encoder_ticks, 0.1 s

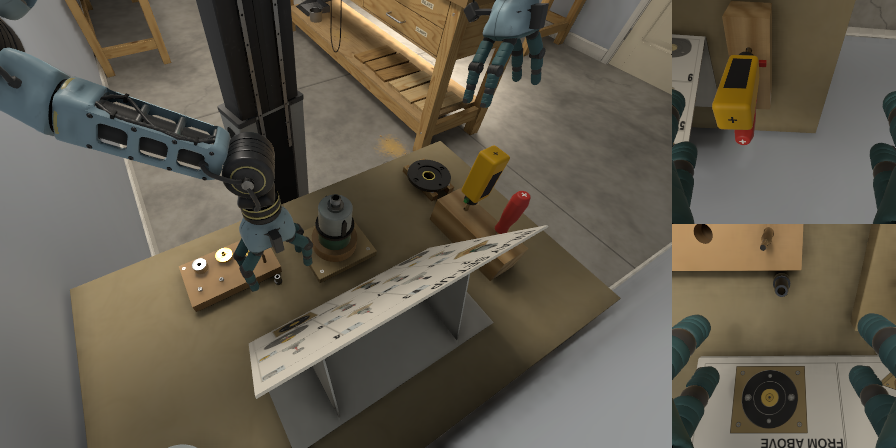R joints 17 59 -64 108 35 -61 -23, 341 -274 910, 13 -3 -99, 21 98 -1, 86, tips 19 -51 131, 19 51 131, -19 51 131, -19 -52 131. L joints 55 60 -74 128 53 -79 -31, 426 184 1122, 30 -5 -95, 15 99 0, 112, tips 19 66 131, 19 -66 131, -19 -66 131, -19 66 131. Torso joints 945. Base. Camera 631 -408 1442, -43 42 -80, 67 74 2
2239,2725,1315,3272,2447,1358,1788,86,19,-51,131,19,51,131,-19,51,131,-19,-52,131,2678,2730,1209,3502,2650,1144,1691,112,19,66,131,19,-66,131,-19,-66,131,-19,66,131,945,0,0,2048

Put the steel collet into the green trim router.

2160,2720,1307,3288,2200,1418,1948,66,19,-40,131,19,39,131,-19,40,131,-19,-41,131,2679,2730,1209,3501,2650,1144,1690,112,19,66,131,19,-66,131,-19,-66,131,-19,66,131,945,0,0,2048
